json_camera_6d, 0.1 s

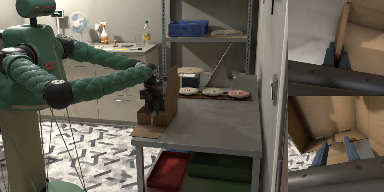R 46 81 1751, 9 96 27, 94 0 -33, 37. L 114 54 1971, 51 86 10, -32 29 -90, 9. Base. Camera 666, -4 -96 -29
{"right": {"position": [0.046, 0.081, 1.751], "rotation": [0.321, -0.283, 0.904, 0.943, 0.003, -0.333], "gripper": 0.037}, "left": {"position": [0.114, 0.054, 1.971], "rotation": [0.801, -0.426, -0.421, -0.320, 0.289, -0.902], "gripper": 0.009}, "base": [0.000, 0.000, 0.000]}

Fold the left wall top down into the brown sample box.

{"right": {"position": [0.047, 0.085, 1.751], "rotation": [0.323, -0.283, 0.903, 0.942, 0.006, -0.335], "gripper": 0.037}, "left": {"position": [0.114, 0.059, 1.973], "rotation": [0.799, -0.424, -0.427, -0.328, 0.287, -0.900], "gripper": 0.009}, "base": [0.000, 0.000, 0.000]}
